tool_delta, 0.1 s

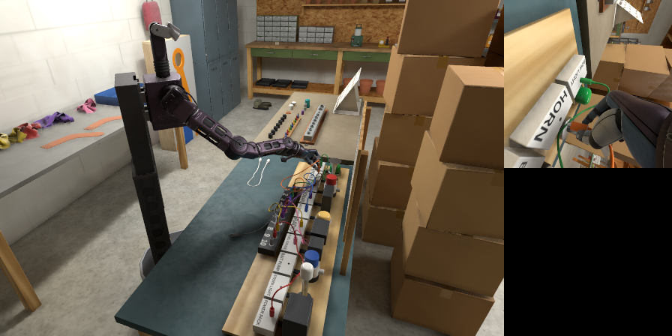R 308 748 1301, 61 62 -50, 64 0 77, 4, tips 13 27 105, 13 49 106, 6 38 53, -9 36 48, -19 35 43. Base. Camera 838, -1 50 87, 100 2 0

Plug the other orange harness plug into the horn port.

R500499500500500500496t500509498i501490497m500500499r500500500l500500500 B500500500
